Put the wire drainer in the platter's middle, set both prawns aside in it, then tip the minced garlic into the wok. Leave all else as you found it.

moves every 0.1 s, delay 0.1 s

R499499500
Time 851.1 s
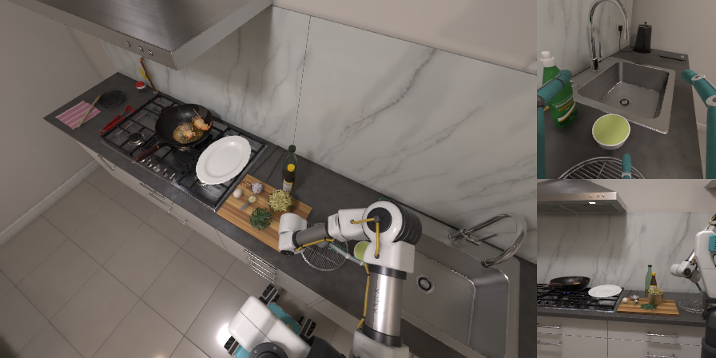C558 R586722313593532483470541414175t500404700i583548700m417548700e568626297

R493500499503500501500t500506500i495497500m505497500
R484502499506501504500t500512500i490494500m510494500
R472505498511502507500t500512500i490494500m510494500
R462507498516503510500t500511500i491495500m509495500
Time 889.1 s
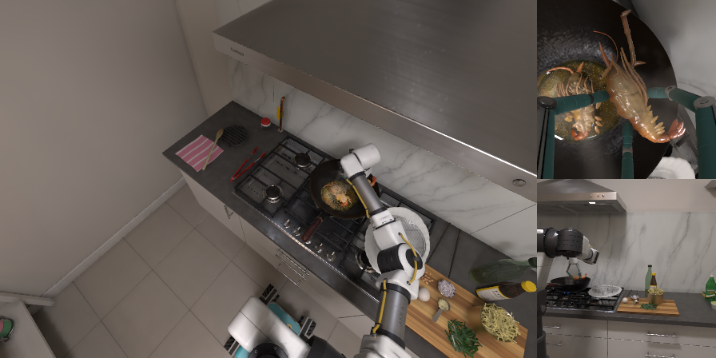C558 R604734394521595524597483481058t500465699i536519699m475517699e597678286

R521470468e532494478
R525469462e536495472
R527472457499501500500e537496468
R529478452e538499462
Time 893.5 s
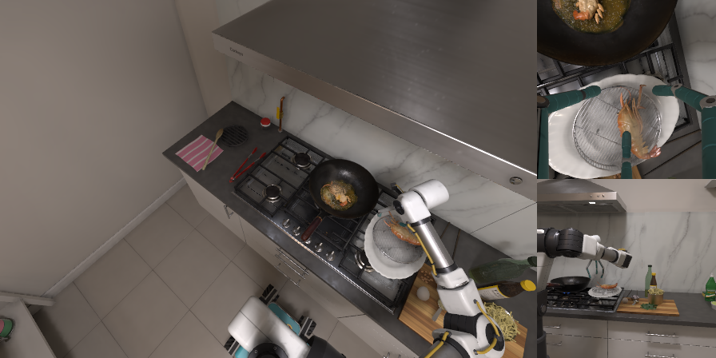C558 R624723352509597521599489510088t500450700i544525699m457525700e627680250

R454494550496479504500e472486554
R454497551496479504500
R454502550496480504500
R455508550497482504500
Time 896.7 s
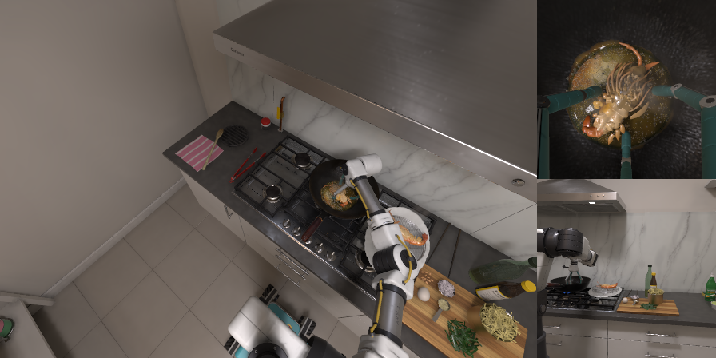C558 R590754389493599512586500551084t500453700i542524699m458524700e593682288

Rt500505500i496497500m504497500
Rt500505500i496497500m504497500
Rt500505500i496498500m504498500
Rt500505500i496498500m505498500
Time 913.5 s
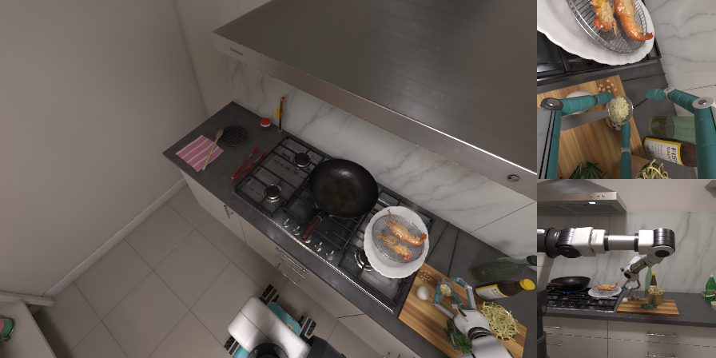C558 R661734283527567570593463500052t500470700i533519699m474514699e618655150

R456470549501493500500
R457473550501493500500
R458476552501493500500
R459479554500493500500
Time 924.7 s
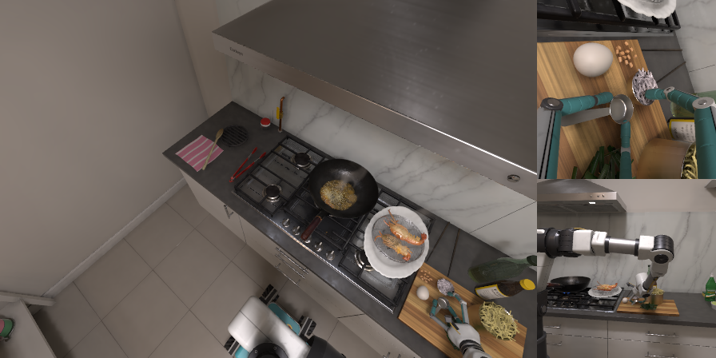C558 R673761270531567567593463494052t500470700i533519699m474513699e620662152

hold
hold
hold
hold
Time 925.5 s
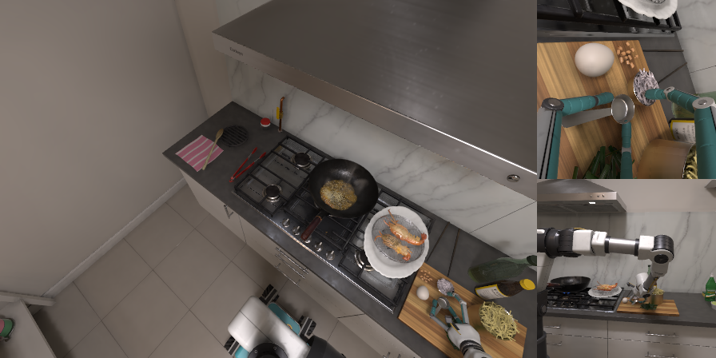C558 R673761270530567567593463495052t500471700i533519699m474515699e620662152

Rt500497500i502501500m498500500
Rt500496500i503502500m497501500
Rt500492500i505503500m495503500
Rt500487500i506503500m493505500
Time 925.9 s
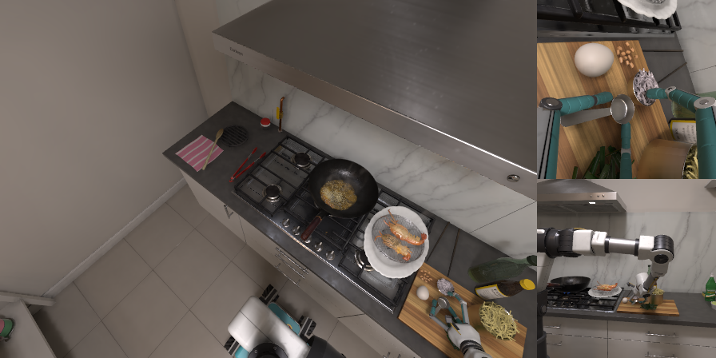C558 R673761270530567568593463495058t500468700i536521699m472515699e620662152

Rt500487500i503502500m492505501
Rt500488500i499500500m493504501
R498497500t500490500i497498500m494503501
R497489499500500499500t500491500i496498500
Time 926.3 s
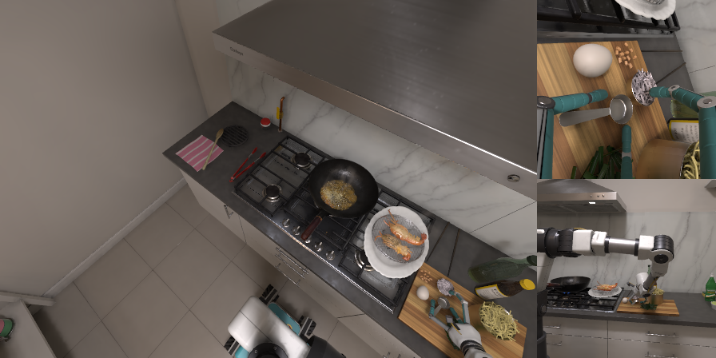C558 R673760270531567568593463494069t500460699i538522699m466520699e620661152

R496479496i497498500
R493463491t500500501m502498500
R488450485t500513499i491494498m513493498e479469477
R482443478499500500500t500500501i500499500m501500500e473460473
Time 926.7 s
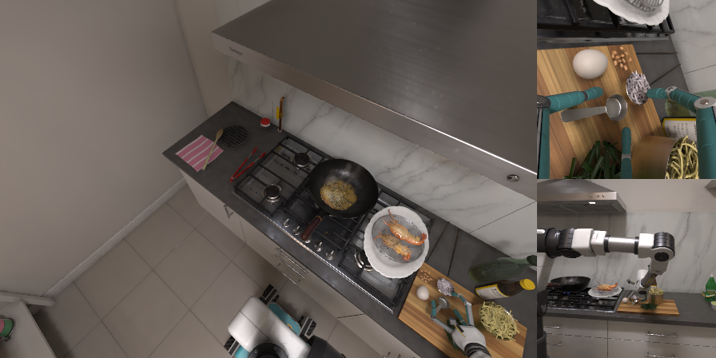C558 R671751267531567568593463494065t500459699i533519699m467519699e615656147

R477441474t500501500m498501500
R475447473i504503501m495503501
R477455476
R484469484
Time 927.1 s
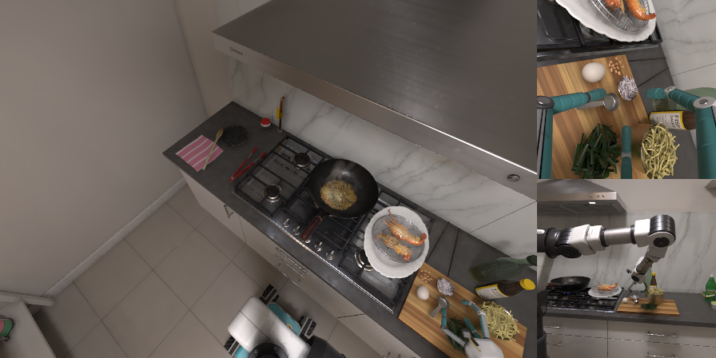C558 R664733258531567567593463494068t500459699i535520699m465520700e605640138

R491483492
hold
hold
hold
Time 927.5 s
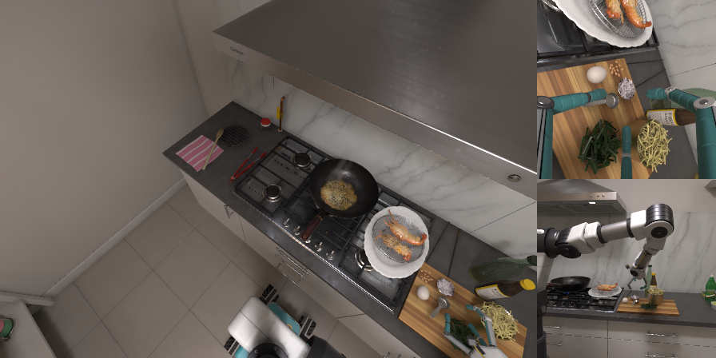C558 R662729256531567567593463495068t500460699i534520699m465520700e602636137

hold
hold
hold
R500500500
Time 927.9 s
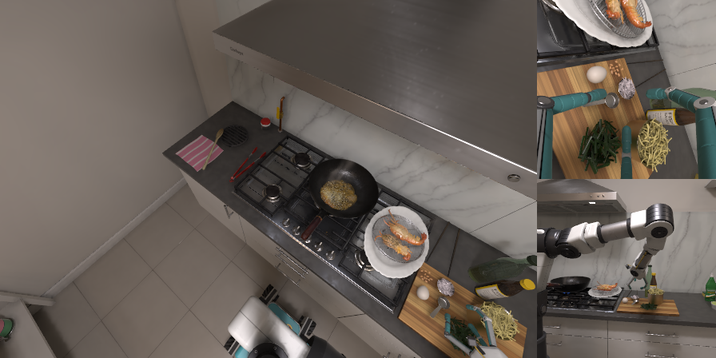C558 R662729256531567567593463494068t500460699i534520699m465520700e602636137

hold
hold
hold
hold
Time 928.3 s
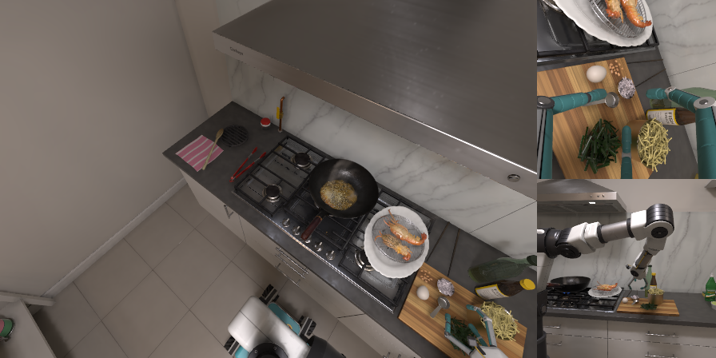C558 R663729256531567567593463494068t500460699i534520699m465520700e602636137

hold
hold
hold
hold
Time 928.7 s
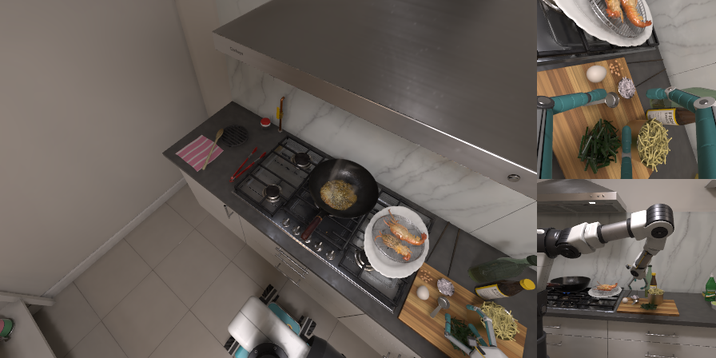C558 R663729256531567567593463494068t500460699i534520699m465520700e602636137

hold
hold
hold
hold
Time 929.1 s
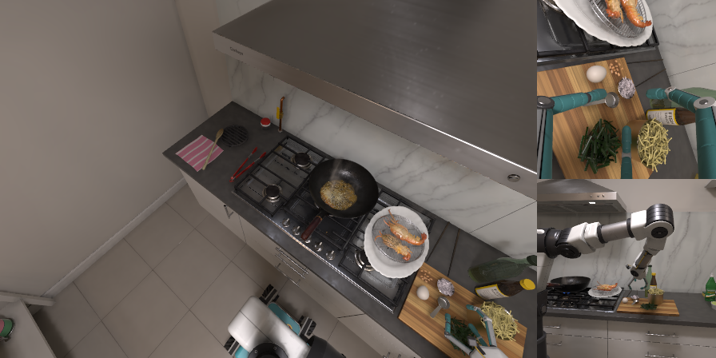C558 R663729256531567567593463494068t500460699i534520699m465520700e602636137

hold
hold
hold
hold
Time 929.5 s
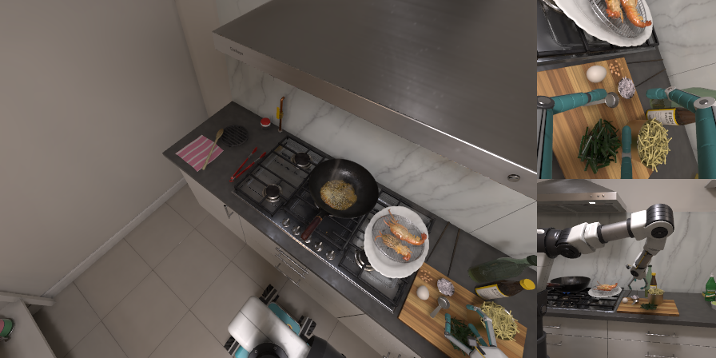C558 R663729256531567567593463494068t500460699i534520699m465520700e602636137

hold
hold
hold
hold
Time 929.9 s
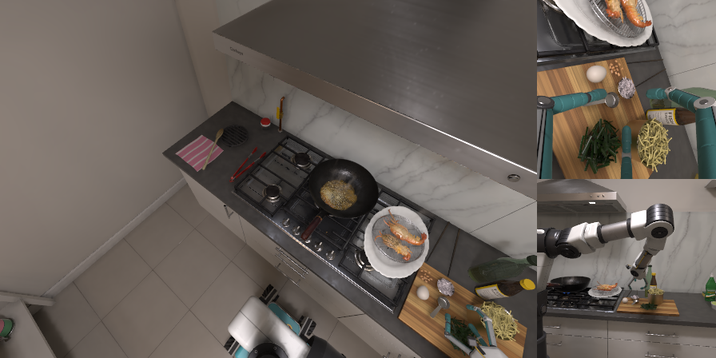C558 R663729256531567567593463494068t500460699i534520699m465520700e602636137

hold
hold
hold
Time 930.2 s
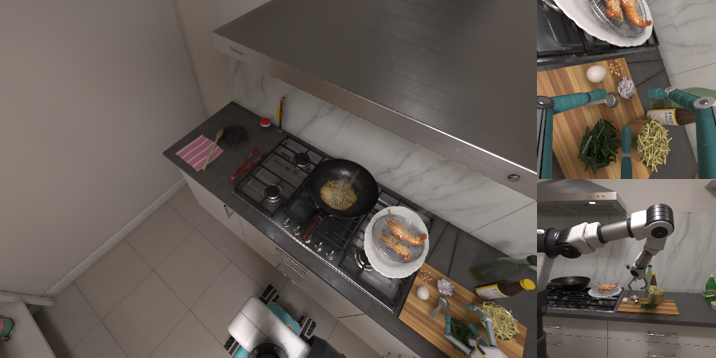C558 R663729256531567567593463494068t500460699i534520699m465520700e602636137

hold
hold
hold
hold
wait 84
done
